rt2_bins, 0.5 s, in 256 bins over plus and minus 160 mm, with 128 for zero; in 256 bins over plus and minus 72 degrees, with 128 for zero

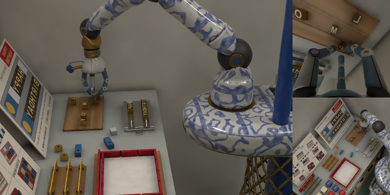R 530 -203 58, 0 1 -100, -12 -99 -1, 27, tips 0 -22 147, 19 10 147, -18 11 147. Base. Camera 454 1406 851, -6 -89 -46, -100 8 -2

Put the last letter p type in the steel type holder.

0 128 129 122 128 128 127 206 128 128 128 128 128 128 128 128 128 128 128 128
